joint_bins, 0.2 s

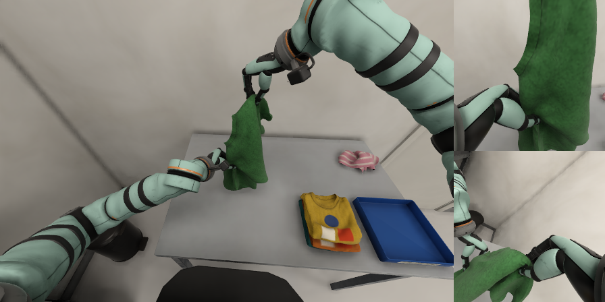R joints 85 46 -43 105 109 -94 45, 462 -28 464, 14 0 -99, 54 84 8, 0, tips 13 33 105, 19 43 105, 3 40 105. L joints 35 33 -45 129 40 -90 128, 431 16 250, 20 -68 -71, -96 -27 -2, 0, tips 14 -32 105, 22 -40 105, 2 -38 106. Torso joints 342. Base. Camera 95 6 672, 68 6 -73, 8 -100 0

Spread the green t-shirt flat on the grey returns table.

129 133 124 137 122 128 148 1 128 128 128 128 128 128 128 128 128 138 146 136 131 156 123 114 0 128 128 128 128 128 128 128 128 128 128 128 128 128
